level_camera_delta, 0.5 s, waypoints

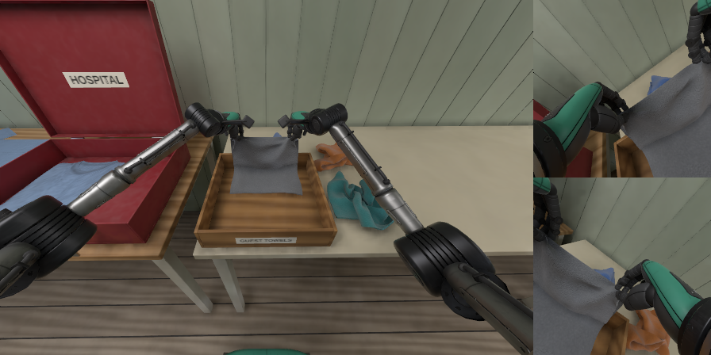R 92 316 567, -13 92 36, -14 -38 91, 0, tips 16 44 122, 23 57 126, 3 58 126, -13 50 121, -28 52 109. L -100 317 566, 12 92 37, -11 38 -92, 1, tips 17 -44 122, 22 -60 126, 4 -59 125, -12 -53 122, -28 -54 109. Base. Head 0 33. Camera 476, 0 67 74, 100 0 0

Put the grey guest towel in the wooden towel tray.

R502592408509500501500t504531482i497477489m501487493r500500500l500500500 L501589408509500499499t503470482i498522490m501511495r500499500
